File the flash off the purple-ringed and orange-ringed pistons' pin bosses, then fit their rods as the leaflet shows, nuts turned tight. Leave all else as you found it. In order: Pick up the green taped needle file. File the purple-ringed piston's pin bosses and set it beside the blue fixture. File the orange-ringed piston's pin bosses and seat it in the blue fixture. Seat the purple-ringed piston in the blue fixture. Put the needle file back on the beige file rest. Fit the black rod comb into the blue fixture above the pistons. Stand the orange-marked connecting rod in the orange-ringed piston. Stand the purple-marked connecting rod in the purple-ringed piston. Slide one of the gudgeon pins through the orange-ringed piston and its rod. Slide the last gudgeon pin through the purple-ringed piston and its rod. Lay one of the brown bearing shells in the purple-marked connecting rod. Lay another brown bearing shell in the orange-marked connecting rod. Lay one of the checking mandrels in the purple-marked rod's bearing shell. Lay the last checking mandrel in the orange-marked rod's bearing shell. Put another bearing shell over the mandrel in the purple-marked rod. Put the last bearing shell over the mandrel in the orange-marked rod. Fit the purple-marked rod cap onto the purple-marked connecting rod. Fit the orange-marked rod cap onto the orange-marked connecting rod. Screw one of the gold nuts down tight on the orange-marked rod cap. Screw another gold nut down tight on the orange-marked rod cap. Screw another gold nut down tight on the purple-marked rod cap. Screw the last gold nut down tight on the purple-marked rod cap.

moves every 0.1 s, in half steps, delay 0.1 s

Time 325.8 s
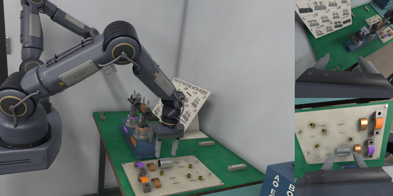C514 R528606444500600500407500463060e482501400 L455547555556582489480500402092e360466524

hold
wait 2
R498498500
R498498502
hold
hold
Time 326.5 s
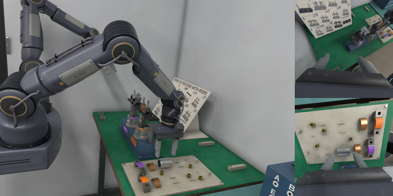C514 R528606444500600499407500463060e482500400 L455547555556582489480500402092e360466524

hold
R500518498
R500536498502500502500
R500534498e516526496
R500522498e510518497
R500510498500500498500e504508501
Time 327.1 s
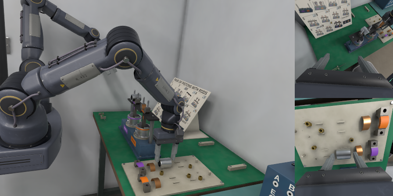C514 R529611444499600500407499463060e485504400 L455547555556582489480500402092e360466524

hold
R498498500
hold
R498498500500500500460
R498498498500500500460
R500498498500500500460
hold
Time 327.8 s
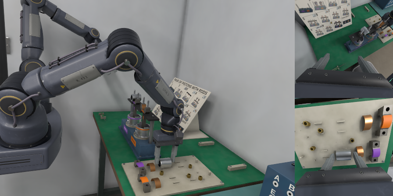C514 R529613444500600500407500463060e485505401 L455547555556582489480500402092e360466524

R498500500500500500460
R498500500500500500460
R498494500500500500490
R498466500500500500490
R496434502500500500490
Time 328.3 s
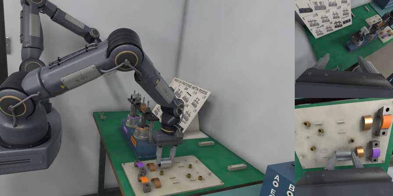C514 R529613444500600500407500463046e485505401 L455547555556582489480500402092e360466524

R495408507
R491396511
R490392515
R488392518
R488392518
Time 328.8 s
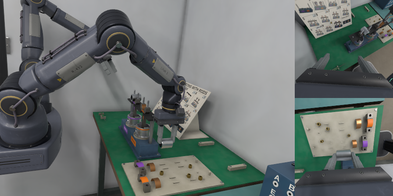C514 R527589446500600500407500463046e477493399 L455547555556582489480500402092e360466524

R488394518
R488394518
R486394518
R486394520
R483400526
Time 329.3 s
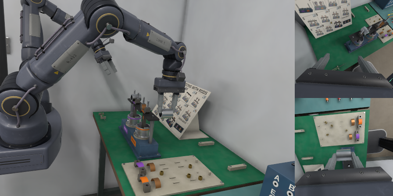C514 R524560451500600500407500463046e468484399 L455547555556582489480500402092e360466524

R472414546
R460434566
R450466581
R446498587
R446522587e509510543
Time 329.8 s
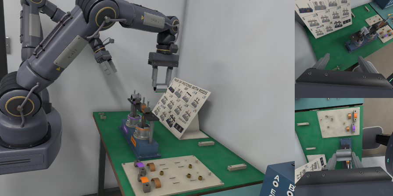C514 R516541466500600500407500463046e464480407 L455547555556582489480500402092e360466524

R452538581
R465548557
R476548535502500500500
R490526513
R496506500
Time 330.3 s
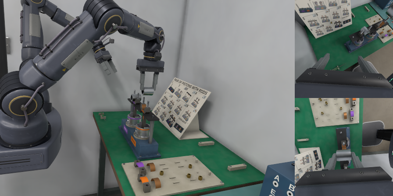C514 R505551484500600500407500463046e467483416 L455547555556582489480500402092e360466524

hold
hold
hold
hold
R500516498
R500536496
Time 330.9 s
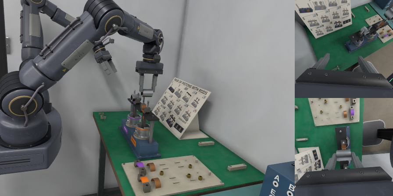C514 R504552485500600500407500463046e467483417 L455547555556582489480500402092e360466524

R500544496
R500542498
R498538498
R498532498
R498524498
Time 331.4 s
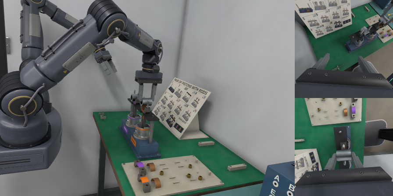C514 R505563485500600500407500463046e469485417 L455547555556582489480500402092e360466524

R498512498
R498504496
hold
hold
hold
